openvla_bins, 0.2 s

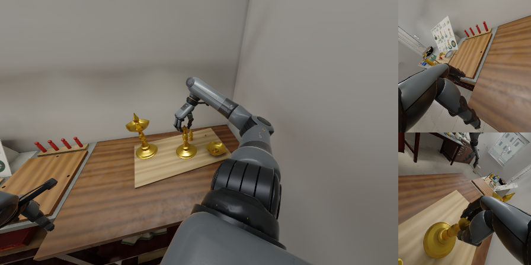R -77 -24 729, 0 79 61, -84 33 -42, 26, tips 17 27 123, 26 70 124, 6 69 124, -13 40 63. L -496 263 411, 0 79 61, 91 26 -33, 96, tips 17 13 122, 29 -106 123, 6 -107 125, -18 -107 121. Base. Head -65 38. Camera 619, 0 -79 -61

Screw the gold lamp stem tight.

127 128 128 128 158 151 30 128 127 129 128 127 128 128 127 128 128 128 127 128 128 128 128 128 128 255 128 128 128 128 128 128 128 128 128 128 128 128 128 128 128 128 128
